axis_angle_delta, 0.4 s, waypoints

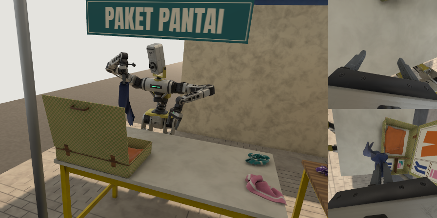R 467 -131 482, 29 20 -94, 89 30 34, 7. L 403 265 173, 12 -22 -97, -50 -86 14, 90. Base. Camera 2054 746 808, -91 -31 -28, -34 94 6

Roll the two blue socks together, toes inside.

right position: 0.0 0.0 0.0; rotation: 0.40 -0.01 -0.92 0.1; gripper: 0.6
left position: 0.3 -0.5 -0.4; rotation: -0.32 0.02 0.95 3.5
base: 0.0 0.0 0.0
